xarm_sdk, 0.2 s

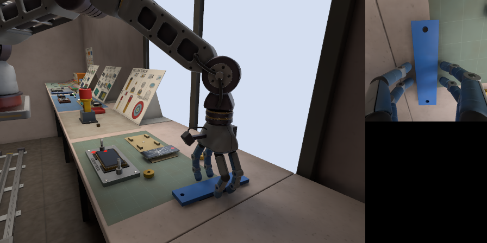R 696 -601 22, 0 0 -100, 11 99 0, 57, tips 18 -37 147, 18 36 146, -18 37 146, -18 -36 146. Base. Camera 375 -896 290, 58 77 -27, 81 -59 3
arm.set_servo_cartesian([695.7, -600.5, 22.3, 180.0, 0.0, 173.4])
arm.set_gripper_position(386)
arm.move_thumb(18.4, -37.0, 146.6)
arm.move_index(18.4, 36.3, 146.3)
arm.move_middle(-18.4, 36.8, 146.5)
arm.move_ring(-18.4, -36.5, 146.5)
base.move(0.0, 0.0, 0.0)

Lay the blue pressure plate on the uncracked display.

arm.set_servo_cartesian([695.4, -599.4, 16.1, 180.0, 0.0, 173.4])
arm.set_gripper_position(388)
arm.move_thumb(18.4, -37.5, 146.7)
arm.move_index(18.4, 37.2, 146.4)
arm.move_middle(-18.4, 36.9, 147.0)
arm.move_ring(-18.4, -36.9, 146.1)
base.move(0.0, 0.2, 0.0)
